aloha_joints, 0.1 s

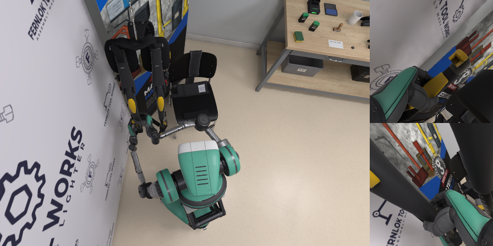R joints 106 -7 -80 89 22 -94 163, 577 224 1006, 64 66 -39, 67 -73 -13, 39, tips 15 20 124, 21 72 125, 4 75 125, -13 73 121, -27 69 109. L joints 22 24 -5 87 120 -18 -12, 662 217 751, 53 -85 -4, -85 -52 -11, 30, tips 15 -25 124, 21 -69 125, 4 -70 125, -13 -69 122, -28 -67 109. Torso joints 124. Base. Camera -19 242 2409, 30 -20 -93, -39 -92 7
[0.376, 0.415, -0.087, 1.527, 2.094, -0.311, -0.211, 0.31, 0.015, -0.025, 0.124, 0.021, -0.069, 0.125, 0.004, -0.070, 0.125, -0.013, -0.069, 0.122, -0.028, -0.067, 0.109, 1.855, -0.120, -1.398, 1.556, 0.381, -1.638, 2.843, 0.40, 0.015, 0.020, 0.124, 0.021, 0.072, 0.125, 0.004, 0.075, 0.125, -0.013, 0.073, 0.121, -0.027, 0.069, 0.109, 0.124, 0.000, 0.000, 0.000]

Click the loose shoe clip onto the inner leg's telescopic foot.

[0.343, 0.422, -0.132, 1.601, 2.063, -0.238, -0.175, 0.16, 0.016, -0.062, 0.108, 0.020, -0.048, 0.118, 0.004, -0.058, 0.121, -0.013, -0.063, 0.120, -0.027, -0.066, 0.109, 1.854, -0.118, -1.396, 1.557, 0.381, -1.637, 2.846, 0.25, 0.019, 0.058, 0.110, 0.020, 0.051, 0.119, 0.005, 0.060, 0.121, -0.012, 0.068, 0.120, -0.027, 0.069, 0.109, 0.124, 0.000, 0.000, 0.000]
